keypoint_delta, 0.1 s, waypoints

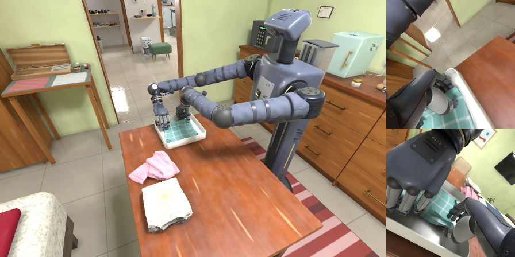R -161 646 900, 8 98 -18, 40 -20 -89, 23, tips 15 28 124, 21 66 125, 4 66 125, -12 66 122, -28 67 109. L -39 647 954, 8 98 -18, 40 -20 -89, 23, tips 15 -28 124, 21 -66 125, 4 -66 125, -13 -65 122, -28 -67 109. Base. Camera 679, 0 60 80, 100 0 0

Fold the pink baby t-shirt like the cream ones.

R500493500502499496498501504t500501500i500499500m500500500r500500500l500500500 L500493500498501504502499496t500501500i500500500m500500500r500500500l500500500 B500500500
